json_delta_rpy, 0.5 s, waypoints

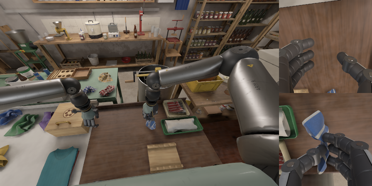R 450 -111 203, 0 -1 -100, -1 100 -1, 1, tips 0 -7 143, 23 4 144, 0 11 147, -23 4 145. L 466 258 185, -1 0 -100, 98 -18 -1, 40, tips 0 30 145, 23 -28 147, 0 -28 147, -23 -28 147. Base. Camera 135 -7 775, 68 -8 -73, -11 -99 0

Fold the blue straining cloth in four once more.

{"right": {"position": {"x": 0.7, "y": 0.3, "z": 0.7}, "rotation": {"roll": 0.1, "pitch": 0.0, "yaw": 0.0}, "grip": 0.00, "thumb": {"thumb_x": 0.0, "thumb_y": 7.5, "thumb_z": -3.3}, "index": {"index_x": 0.0, "index_y": -1.9, "index_z": -0.8}, "middle": {"middle_x": 0.0, "middle_y": -9.3, "middle_z": -3.2}, "ring": {"ring_x": 0.0, "ring_y": -1.1, "ring_z": -0.2}}, "left": {"position": {"x": 0.4, "y": -0.1, "z": 0.7}, "thumb": {"thumb_x": 0.0, "thumb_y": 0.1, "thumb_z": -0.1}, "index": {"index_x": 0.0, "index_y": 0.4, "index_z": -0.1}, "middle": {"middle_x": 0.0, "middle_y": -0.1, "middle_z": -0.1}, "ring": {"ring_x": 0.0, "ring_y": -0.1, "ring_z": -0.1}}, "base": {"forward": 0.2, "left": -0.1, "turn_left": 0.0}}
